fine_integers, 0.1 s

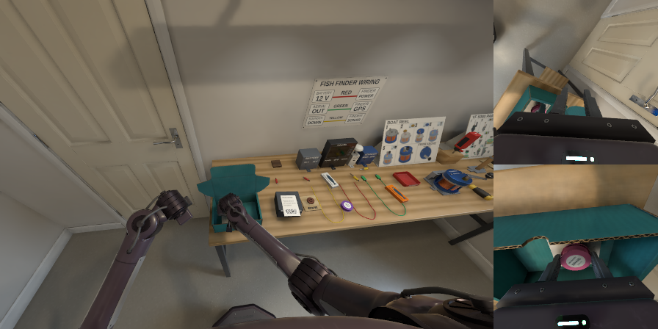R 563 19 33, 35 0 -94, 0 100 0, 56. L 504 207 200, 46 19 -87, 70 52 49, 30. Base. Camera 136 -8 784, 71 -8 -70, -12 -99 0
56315,1865,3283,10,27892,28,5648,50422,20749,19977,12744,24366,5572,2983,0,0,0

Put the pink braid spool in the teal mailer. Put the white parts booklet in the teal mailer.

56390,1872,2793,5,27902,23,6948,50457,20749,19955,12748,24370,5572,2983,-2,-2,1
